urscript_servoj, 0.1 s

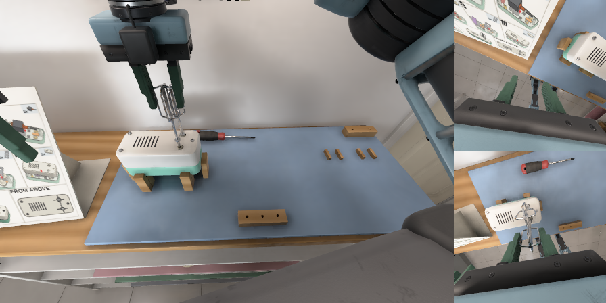R joints 143 7 -90 77 -65 99 -95, 480 13 261, 0 0 -100, -22 -98 0, 36. L joints 153 52 -103 110 -64 98 57, 439 259 230, 0 0 -100, 0 -100 0, 50. Torso joints 406. Base. Head -15 48. Camera 190 -20 429, 65 -17 -74, -26 -97 0
servoj([2.5026, 0.1283, -1.5631, 1.3472, -1.1296, 1.7359, -1.6639]) # right
rq_move(171) # right
servoj([2.6659, 0.9150, -1.8014, 1.9177, -1.1184, 1.7021, 0.9910]) # left
rq_move(138) # left
set_torso([0.406])
set_base([0.000, 0.000, 0.0000])
set_head([-0.2601, 0.8380])

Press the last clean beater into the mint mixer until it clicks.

servoj([2.4939, 0.1324, -1.5670, 1.3611, -1.1360, 1.7256, -1.6576]) # right
rq_move(194) # right
